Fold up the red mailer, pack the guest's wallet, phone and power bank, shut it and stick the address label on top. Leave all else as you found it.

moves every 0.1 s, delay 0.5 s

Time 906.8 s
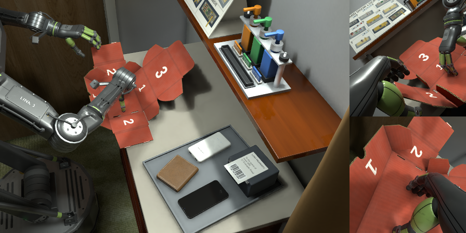C546 R454743500500600500482500598080t515500624i521593625m503595625r488595622l473596607e430688410 L419715542556582493418557511070t515495624i521411626m504410625r488410622l473409608e304695582

R504499480501510500500t501514501i500493501m500496501 L519504484504514508500
R504499483502511500500t500505500i500495500m500496500 L518507486505517510500
R503498484502512500500t500508500i500496500 L517508488505518510500
R503498484502512499500t500516499i500491500m500494500e492495481 L516508488505518510500
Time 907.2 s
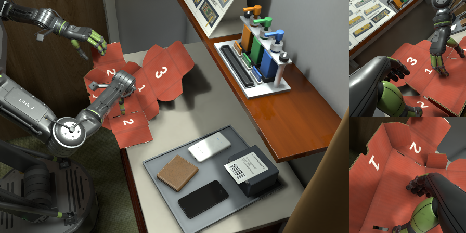C546 R455742494499600500488500599080t515499624i521594625m504594625r488595622l473596607e429687404 L425714534546588490414547521070t515495624i521411626m504410625r488410622l473409608e321696587

R503498483502512499500t500497500i500501500m500499500 L514509488506519509500
R503498483502512499500 L512511489507519508500
R503498483502512499500 L510513490507518508500
R503499484501511500500 L508515490508518508500
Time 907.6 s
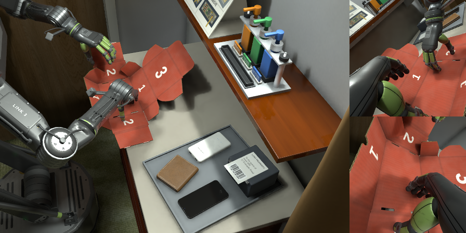C546 R457742486500600501500499600070t515506625i521591626m504592625r488591622l472592608e426686394 L432715527535593487415537537078t515499624i521406626m504406625r488406622l472405607e340695591

R503499484501511500500 L507519490508518507500
R504498484502512499500 L506527492506516506500
R503499483502512499500 L504538496504510504500
R499492486503512499500 L501538498502505502500
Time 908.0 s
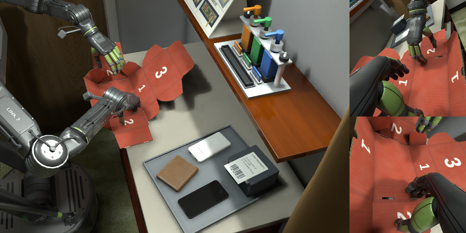C546 R459742478501600505521495598064t515509625i521588626m504588625r488590622l472592608e421685386 L439721522515598490426518565080t515500624i521406626m504406625r488405622l472405606e358690591

R492478491505513497500 L499526499501502500500
R487466494506514495500 L498514500
R485463495507514495500 L498510501
R483472495507514495500 L499507501
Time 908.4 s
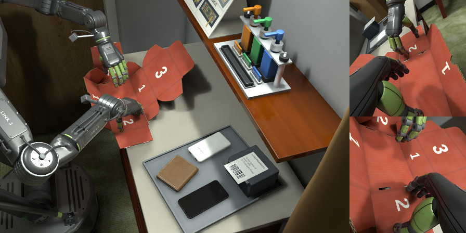C546 R461741472503600507536493593070t515505625i521589626m504589625r488590622l472592608e417684380 L442728518503600498443504582080t515500624i521406626m504406625r488405622l472405606e371689585

R477489494506514494500 L499506501
R472500493505514494500
R471503493505514495500
R475509498504513495500 L498505502m499498501
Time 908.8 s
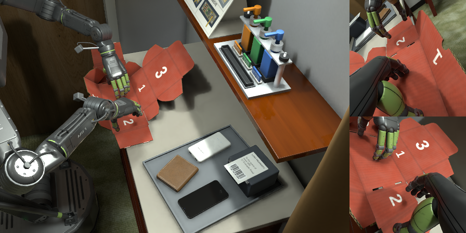C546 R459733467509599513554484582070t515505625i521589626m504589625r488590622l472592608e410682372 L443743517500600501449499586080t515500624i521406626m504406625r488405622l472405606e371692582

R482520509503510496500
R489522514502506498500e479528518
R495513508 Lm499497502
R499503502
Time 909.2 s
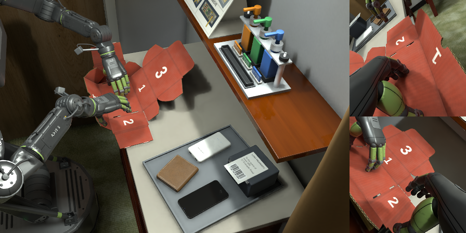C546 R450726464521596520568471567070t515505625i521590626m504589625r488590622l472592608e398684366 L443744517501600500449500586080t515501624i521406626m504407624r488405622l472405606e371693581

hold
hold
Lm499496501
hold
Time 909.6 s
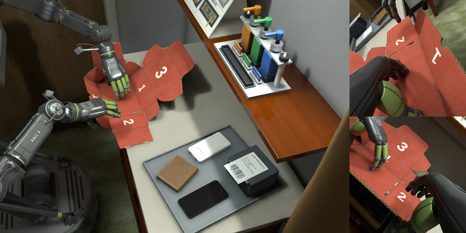C546 R442733466529593521576464555070t515505625i521590626m504589625r488590622l472592608e384696370 L443743517501600500449500586080t515501624i521406626m504407625r488405622l472405606e371693581

R501500501
Lm499495501
Lt500499500
hold
hold
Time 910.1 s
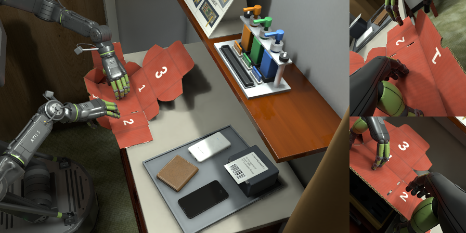C546 R442734467529593521576464555070t515505625i521590626m504589625r488590622l472592608e384696371 L443743517501600499449501586080t515501624i521406626m504407625r488405622l472405606e371693581

R506505502 Lm499495501
R512508504500501499500
R522496509500504499500 Lm499494501
R528481515500508500500
R525476526500511500500
R514481536499513500500
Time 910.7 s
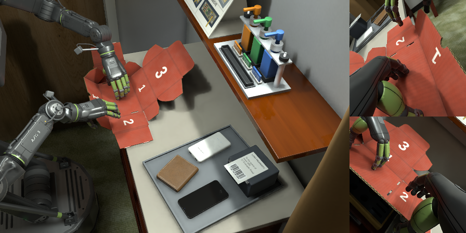C546 R442734467529593521576464555070t515505625i521590626m504589625r488590622l472592608e384696371 L443743517501600499449501586079t515501624i521406626m504407625r488405622l472405606e371693581

R498490541499514500500e504533562
R483500540500514500500t503502500e491529559
R472511530500513500500t503502500 Lm499493500
R467519517500511500500t503501500 Lt499499501
